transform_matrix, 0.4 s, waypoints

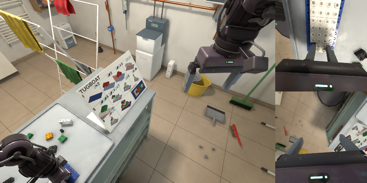R 387 -217 424, 0 0 -100, 0 100 0, 110. L 248 314 43, 1 1 -100, 59 81 1, 31. Base. Camera 132 -2 701, 66 -3 -75, -4 -100 0
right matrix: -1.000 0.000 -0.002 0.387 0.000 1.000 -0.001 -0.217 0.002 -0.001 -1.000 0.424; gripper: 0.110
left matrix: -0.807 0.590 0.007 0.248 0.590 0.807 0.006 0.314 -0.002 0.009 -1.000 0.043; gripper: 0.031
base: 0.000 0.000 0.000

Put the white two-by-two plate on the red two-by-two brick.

right matrix: -1.000 0.000 -0.001 0.387 0.000 1.000 0.000 -0.217 0.001 0.000 -1.000 0.424
left matrix: -0.807 0.590 0.006 0.248 0.590 0.807 0.001 0.313 -0.004 0.004 -1.000 0.043; gripper: 0.077
